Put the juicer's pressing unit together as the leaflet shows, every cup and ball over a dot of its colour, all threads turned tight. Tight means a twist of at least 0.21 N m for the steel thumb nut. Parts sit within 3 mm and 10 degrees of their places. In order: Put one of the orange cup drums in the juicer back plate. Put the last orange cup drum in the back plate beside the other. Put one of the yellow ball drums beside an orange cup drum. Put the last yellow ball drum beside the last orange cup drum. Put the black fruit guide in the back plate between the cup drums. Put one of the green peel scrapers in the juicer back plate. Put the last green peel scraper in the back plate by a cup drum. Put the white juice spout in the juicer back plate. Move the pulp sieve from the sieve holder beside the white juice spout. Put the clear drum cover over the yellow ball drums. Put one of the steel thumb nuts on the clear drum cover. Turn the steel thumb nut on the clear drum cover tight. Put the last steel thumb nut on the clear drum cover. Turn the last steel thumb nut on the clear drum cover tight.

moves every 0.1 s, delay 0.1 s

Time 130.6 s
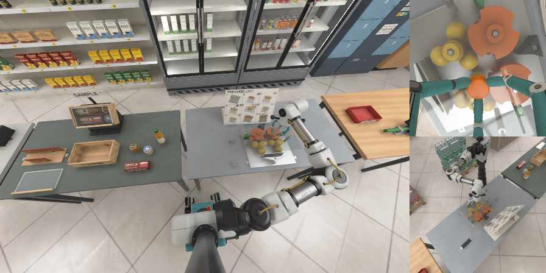C560 R621713375500600500573500569028t500481698i517511699m482512699e632653284

R498500499501501499500e500508501
R497504499501502498500
hold
R498500499
R498498498500500499500
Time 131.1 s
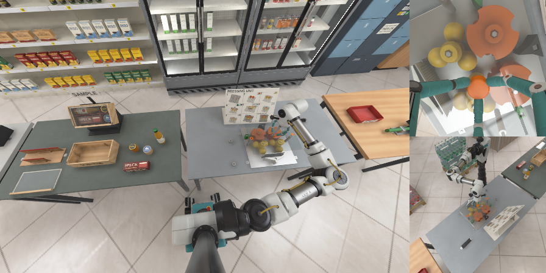C561 R621712374502600500574498567028t500481698i517511699m482512699e632653283

hold
R499497499
hold
R499498498
R499500498
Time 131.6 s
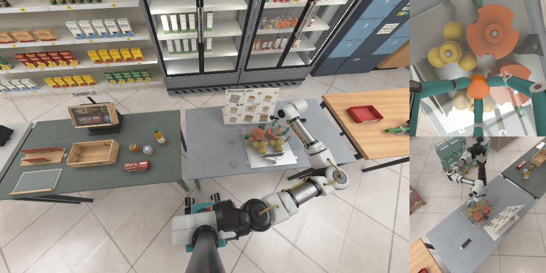C560 R621713374502600500574498568028t500481698i517511699m482512699e632653283

R499502498
R499503499
R499503499t500523492i464483483m536481482
R499503498
R499503498
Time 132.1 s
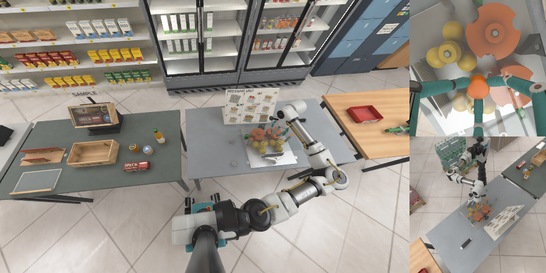C560 R621715374502600500574498568028t500481698i517511699m482512699e632653283

R498503498
R498504499
R498504499
R499503499
R499503498
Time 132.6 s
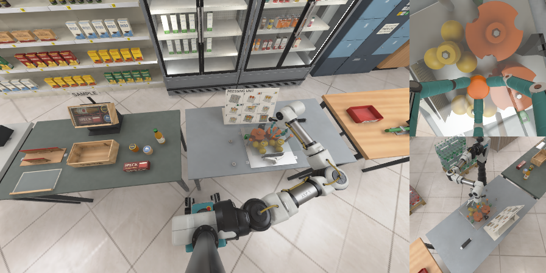C560 R621718374502600500574498568028t500481698i517511699m482512699e632654283

R499502498
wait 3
R499498499t500517495i472487489m528485489
Rt500506498i490496497m510495497
R498497499t500499500i501500500m499500500
Rt500499500i501501500m499501500
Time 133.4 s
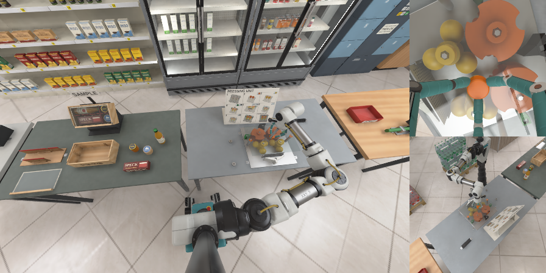C560 R621719374502600500574498568030t500480698i517512699m480513700e633654283

Rt500498500i501501500m499501500
Rt500498500i501501500m499501500
R499496499t500494500i506503500m496502500
R499494499t500491501i508504500m493503500
R498486499500497500500i507503500m494502500
R494480498500492500500t500495501i504501500
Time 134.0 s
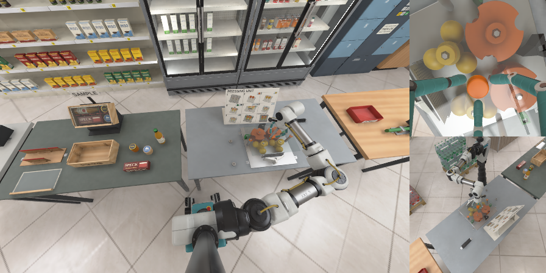C560 R621718375502600500574498568046t500471699i525516699m474516700e633654283

R485479499500481500500t500498500
R474485500499470500500
R466491501499460500500
R461496502499455500500
R459499501499452500500
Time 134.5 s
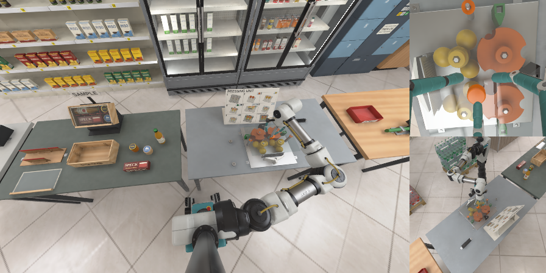C560 R613712375502600501543499590051t500468699i527516699m472516700e632654285

R458501501499451500500e494501513
R458501501499451500500e493499515
R458501501499451500500
R458501501499451501500
R458502501499451501500
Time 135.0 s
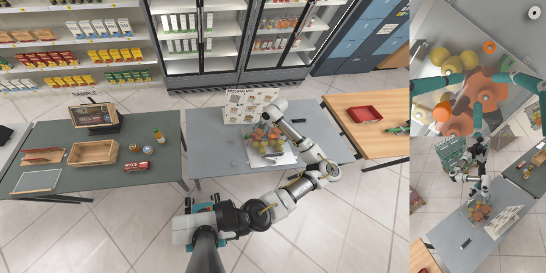C560 R595713376502600501472500596051t500468699i527516699m472516700e629654291

R458502501499451501500
R458502501499451500500
R458503501499451500500
R458504501499451500500e489501517
R458507501500451501500
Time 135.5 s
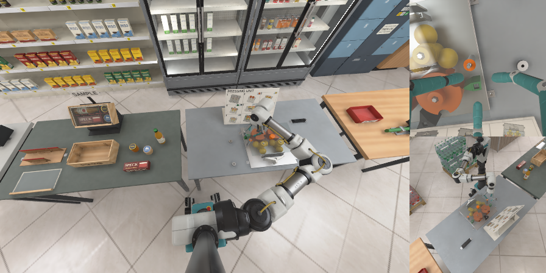C560 R577714377501600500415501552051t500468699i527516699m472516700e625655299

R459509501500452501500
R460513501500452501500
R460516501500451500500
R462522501500451500500
R464529501500451500500e486511516
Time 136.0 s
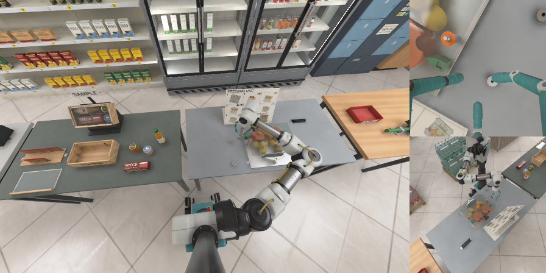C560 R560720379501600500402501482051t500468699i527516699m472516700e619657307

R470537501500453500500e488514512
R477544500500457500500e490516509
R485542499500468501500e494516504
R492535499500479501500e498514500
R497521499e500508499
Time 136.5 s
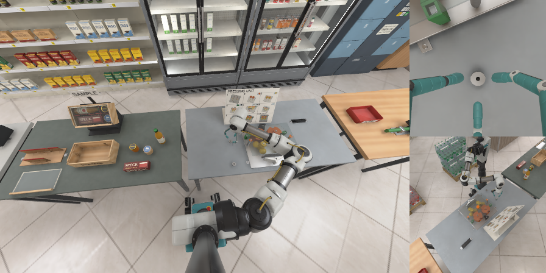C560 R550737379500600500430500429051t500468699i527516699m472516700e614663313

R499510498500495500500
R499501499
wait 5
R500499499
hold
hold
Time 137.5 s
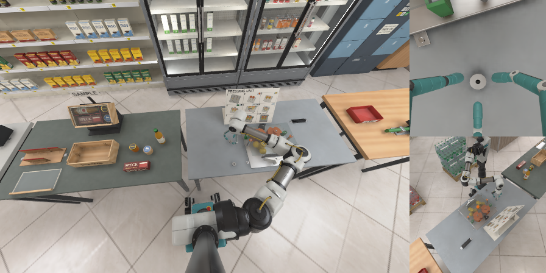C560 R550741379500600500435500424051t500468699i527516699m472516700e614665313

hold
R500505499t500502500i498499500m503498500
R500512499t500505500i496497500m505497500
R500517498
R499517498t500505500i496498500m505497500
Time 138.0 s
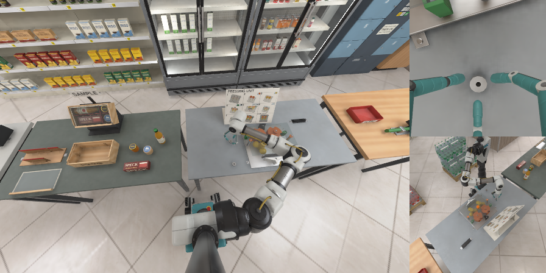C560 R550743379500600500435500424044t500472699i525514699m476514700e614666313

R499511498t500505500i496498500m505497500
Ri496498500m505497500
Rt500505500i496498500m505497500
R499499499t500504500i496498500m505497500
Rt500504500i496498500m505497500
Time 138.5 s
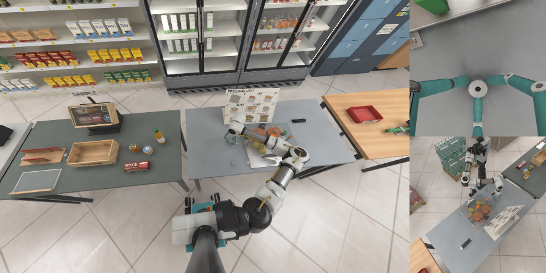C560 R550747379500600500435500424029t500479699i519511699m483510700e613667313

Rt500505500i496498500m501499499
Rt500503499i497498499m505497498
Rt500507497i490494496m512493495
Rt500509497i488492496m515491495
Ri488493496m514492495
R499493499501499500500i488494496
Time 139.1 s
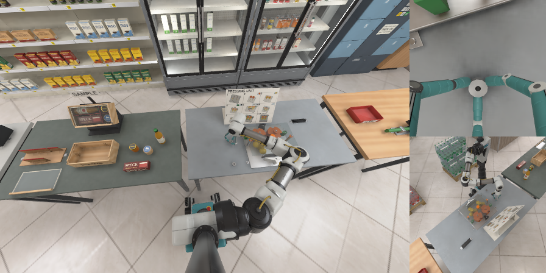C560 R550747379500600500435500424024t500481699i517509699m485509699e613668313

R500483499501498500500i488495496m513493496
R504467498500491500500
R512452496500482500500
R524443493500471500500
R538443489500461500500i487494496m514491495
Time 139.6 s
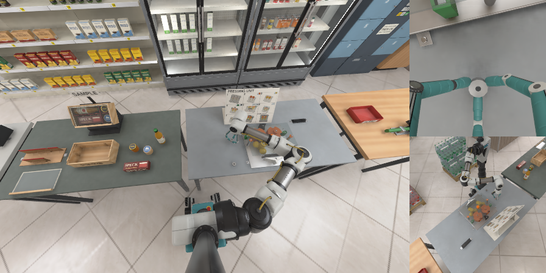C560 R552739379500600500443500418024t500482699i516510699m485509700e615664311

R549449486500455500500t500510497i486493495m516490494
R555456484499452500500t500511496i484492494m518489493e527481464
R555464485500454499500t500512496i483491494m519489493e524483465
R549472486500458499500
R538484488500467499500
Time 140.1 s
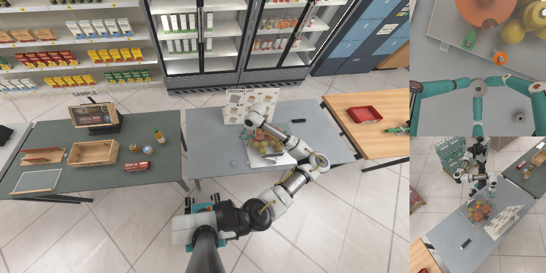C560 R572718374500600501502501400024t500482698i516510699m485509700e625656299

R525497493500478500500
R513504496499488500500
R504505498t500509497i486493495m516490494
R500501499500498499500t500507498i488495496m513492495
hold
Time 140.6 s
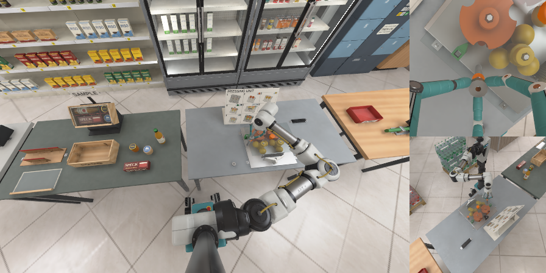C560 R583716371500600500534500406024t500482699i516510699m485509700e629654292

hold
hold
R499500499
R499502498
R499504498
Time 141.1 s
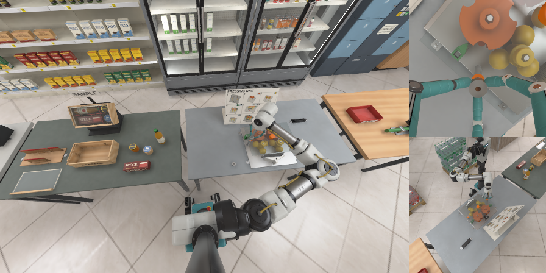C560 R583717371500600500534500406024t500482699i516510699m484509700e629655292

R499505498
R500505499
R500506499
R499506498
R499506498
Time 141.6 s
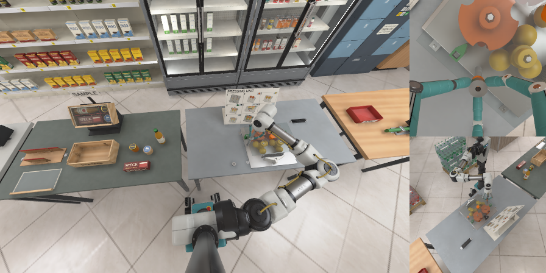C560 R583720371500600500534500406024t500482699i516510699m484509700e629655292

R499505498
R499505499
R499504499
hold
hold
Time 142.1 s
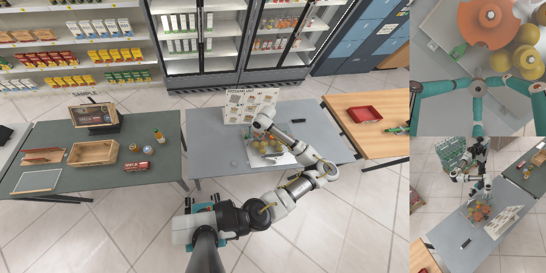C560 R583722371500600500534500406024t500482699i516510699m484509700e629656292

R499500499500524500500t500510497i486493495m517491494
R499500500500548500500t500511497i484492494m519490493
R499500500500565500500i483492494
R499500500500570500500i482492494m519488493
R499500500500572500500m518488493e500498500
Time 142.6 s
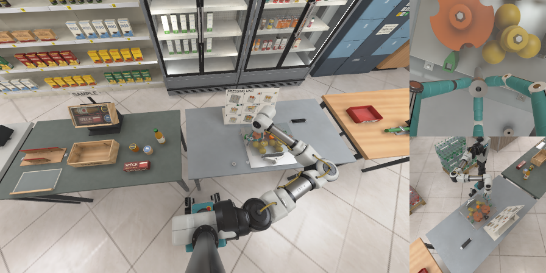C560 R583722371500600500482500402023t500483698i516509699m485510699e629656292

R500500500501573500500
R500500500501573500500
R500500500500573500500
R500500500500573500500
R500500500500573500500i481493494
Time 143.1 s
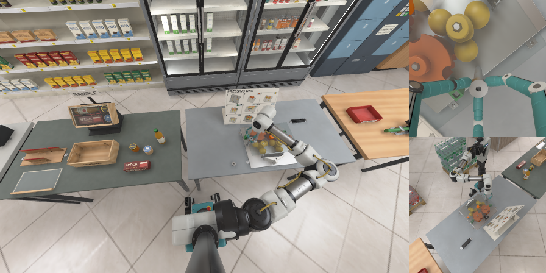C560 R583723371500600500405500468023t500483698i517509699m485510699e629656292

R500500500500573500500e500499500
R500500500500573500500
R500500500500573500500
R500500500500573500500i480494493m517488493
R500500500500573500500
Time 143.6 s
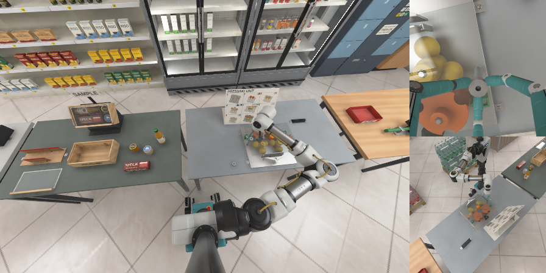C560 R583723371500600500427500568023t500482699i517509699m486509699e629656292

R500500499500573500500e501500498
R500500499500573499500
R500500499500573499500
R500500499500573500500
R500500499501573500500e502498497
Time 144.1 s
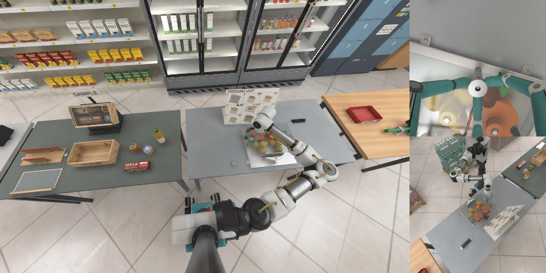C560 R583723371500600500524500597023t500482699i516509699m485508699e630657292

R500500499500573500500t500512496i481495494
R500500499500573500500
R500500499500573500500
R499500499500573500500
R499500499500573500500
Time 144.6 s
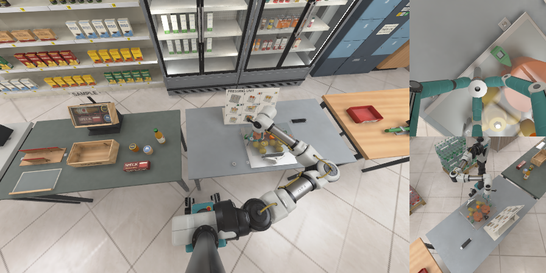C560 R583722371500600500597500525023t500482699i516509699m484508699e630656291

R499500499500570500500e501499498
R499500499500550499500
hold
hold
hold
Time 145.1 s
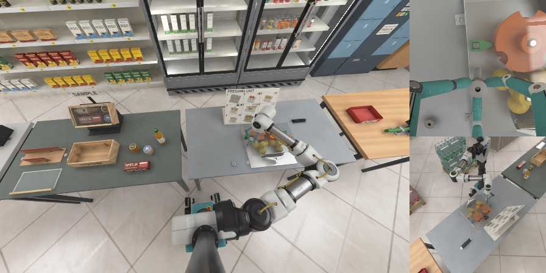C560 R583722371500600500588500453023t500482698i515510699m484508699e630656292

hold
Ri483493494m519490493
R499499499
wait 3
R499500499500502500500t500507498i490496497m512494496
R499500498500503500500t500501500i498499500m502499500
R499500498500501500500t500499500i501500500m499500500
R499500498500497500500t500498500i501501500m499500500
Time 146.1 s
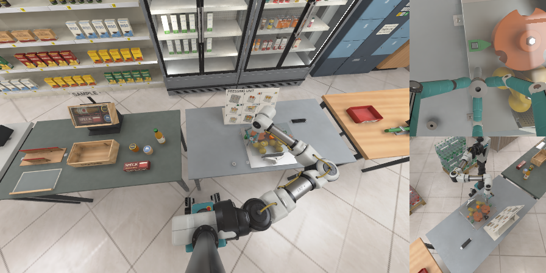C560 R583722371500600500587500450025t500481699i516510699m483509700e629656292

R499500499500490500500t500498500i501501500m498501500
R499500499500480500500t500498500i501502500m498501500
R499498499500462500500t500497500i502502500m497502500
R499498499500445500500t500498500m497502500
R500497499500433500500t500498500i502500500
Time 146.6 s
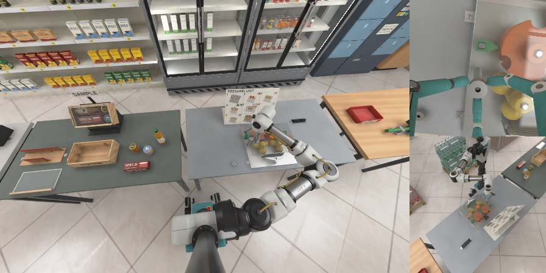C560 R583723371500600500598500478032t500477699i519512699m480511700e629656292

R500497499500428500500t500499501i502500500m499501500
R499497499500427501500t500499501e501499498
R499498499500427501500t500499501
R499498499500427500500t500499500i501500500
R499498499500427500500
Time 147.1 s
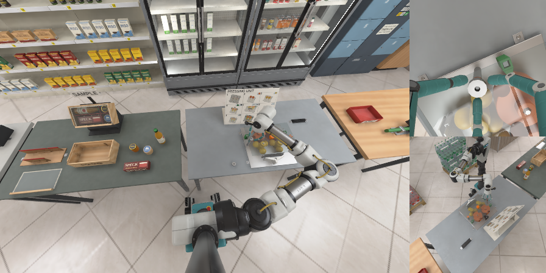C560 R583723371500600500567500574036t500476700i521513699m479512700e629657292

R499498499500427500500e501497499
R499499499500427500500
R499498499500427500500
R499498499500427500500
R499499499500427500500
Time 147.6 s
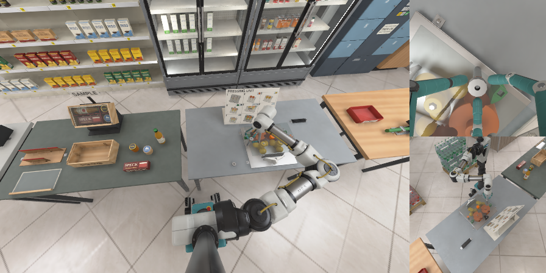C560 R583722371500600500465500594037t500475699i521512699m479512700e629655291

R499499499500427500500
R499499499500427500500
R499498499500427500500e501499498
R499498499500427500500
R499498499500427500500
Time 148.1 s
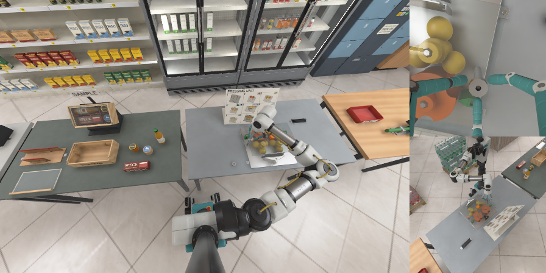C560 R583722371500600500401500513037t500475699i521512699m479512700e629656291

R499499498500427500500
R499499499500427500500
R499499499501427500500e501499498
R499499499501427500500
R499498498501427500500
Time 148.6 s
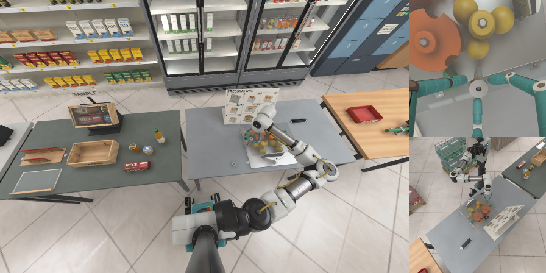C560 R583722371500600500442500419037t500475699i522512699m479512700e629657292

R499498498500427500500
R499498499500427500500
R499499499500431500500e500499500
R499499499500451500500
R499499499500474500500
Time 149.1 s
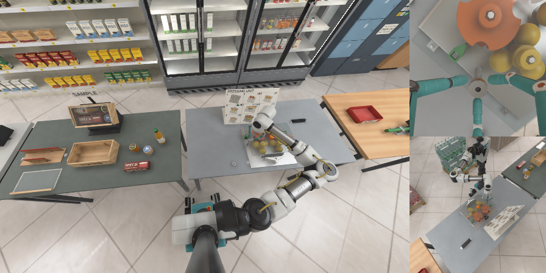C560 R583723371500600500542500409037t500475699i522512699m479512700e629657292

R499498499
hold
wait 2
R499498499501501500500t500505500i496498500m505498500
R499499499501502500500i492495500
R499499498500504500500t500505500i496498500m505497500
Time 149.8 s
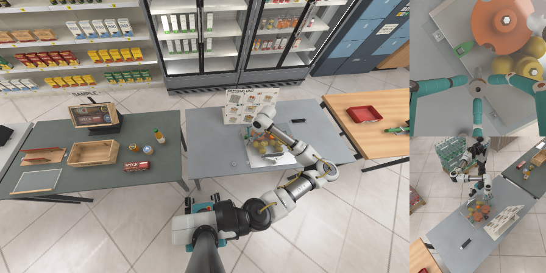C560 R583722371500600500554500416035t500476699i521512699m479512700e629656292

R499499498500506500500t500505500i496498500m501500499
R499498499500511500500t500501500m503498499
R499498499500518499500t500506498i491495497m509495497
R500499499500536499500t500509496i486492495m515491495
R499499499500554500500t500511496i485492494m515490494
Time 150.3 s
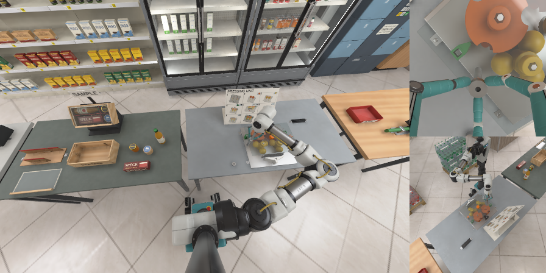C560 R583722371500600500543500410026t500481700i516509700m483510700e629656291

R499498499500566500500i485493495e502498497
R499498499500571500500m514490495
R499498499500572500500
R499498499500573500500
R499498499500573500500
